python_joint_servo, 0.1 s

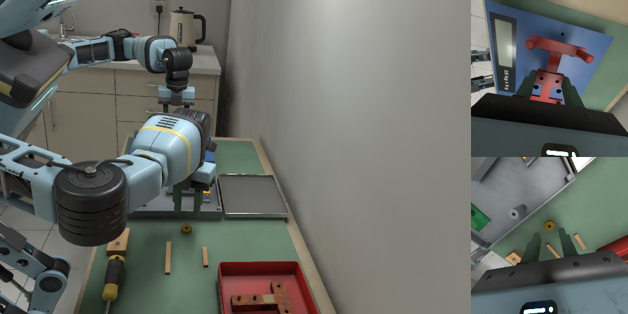R joints 116 37 -85 103 -93 93 0, 508 -156 876, 1 0 -100, 92 -40 0, 36. L joints 125 56 -89 112 -87 93 -35, 482 271 916, 1 0 -100, 100 -1 1, 50. Torso joints 358. Base. Camera 465 -927 1393, 16 89 -43, 99 -14 9
right.servo_j([2.019, 0.637, -1.478, 1.803, -1.631, 1.622, 0.004])
right.gripper.move(0.036)
left.servo_j([2.174, 0.970, -1.552, 1.948, -1.510, 1.624, -0.604])
left.gripper.move(0.050)
torso.move(0.358)
base.move(0.000, 0.000, 0.000)

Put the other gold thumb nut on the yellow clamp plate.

right.servo_j([2.009, 0.638, -1.483, 1.804, -1.641, 1.613, 0.004])
left.servo_j([2.175, 0.970, -1.551, 1.949, -1.509, 1.625, -0.603])
left.gripper.move(0.040)
